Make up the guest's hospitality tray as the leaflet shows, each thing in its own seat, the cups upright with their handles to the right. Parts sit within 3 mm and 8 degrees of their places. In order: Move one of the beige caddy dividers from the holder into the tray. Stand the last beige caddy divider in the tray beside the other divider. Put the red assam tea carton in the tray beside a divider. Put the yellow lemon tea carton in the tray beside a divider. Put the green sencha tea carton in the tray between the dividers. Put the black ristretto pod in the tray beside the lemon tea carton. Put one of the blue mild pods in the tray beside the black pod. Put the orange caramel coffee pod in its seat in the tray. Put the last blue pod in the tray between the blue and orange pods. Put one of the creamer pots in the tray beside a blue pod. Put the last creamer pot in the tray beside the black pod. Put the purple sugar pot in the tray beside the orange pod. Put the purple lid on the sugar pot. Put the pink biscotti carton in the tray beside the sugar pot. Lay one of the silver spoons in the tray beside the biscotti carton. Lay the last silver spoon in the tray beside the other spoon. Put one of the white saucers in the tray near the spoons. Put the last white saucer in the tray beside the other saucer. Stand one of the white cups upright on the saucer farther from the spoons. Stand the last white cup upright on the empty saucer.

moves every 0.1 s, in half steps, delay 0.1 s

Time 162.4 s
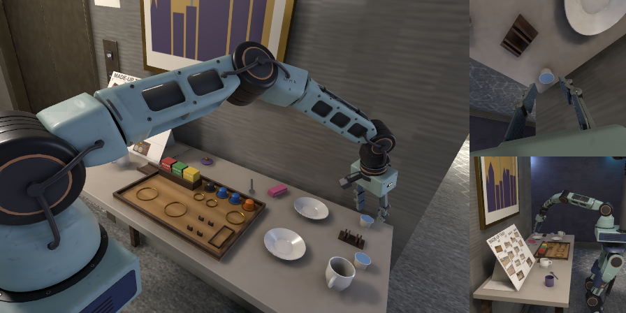C527 R614615405538591520454500589057e506520377

R499522501
R500518500
hold
hold
hold
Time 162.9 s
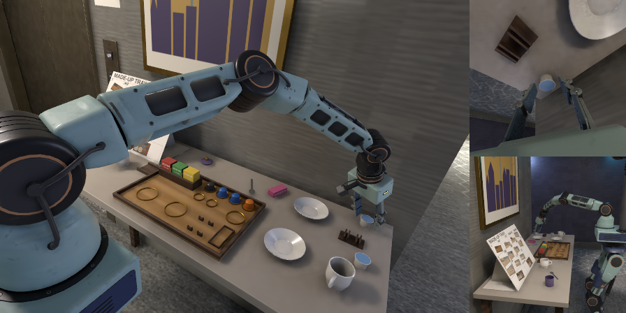C527 R614620405538591520454500589057e507523377

R500500500500500500476
hold
hold
hold
hold
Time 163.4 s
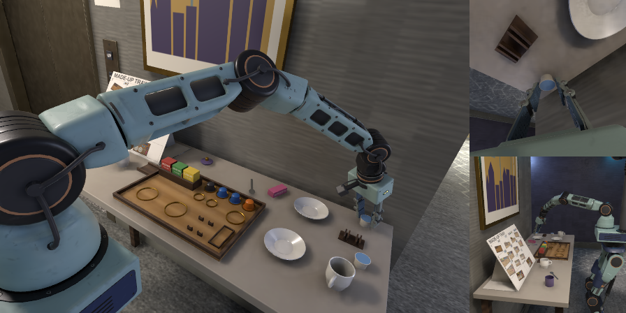C527 R614620405538591520454500589037e507523377

hold
R500500500500500500495
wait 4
R500482500
R497462500
R477452502499502501500
R455452504499504501500
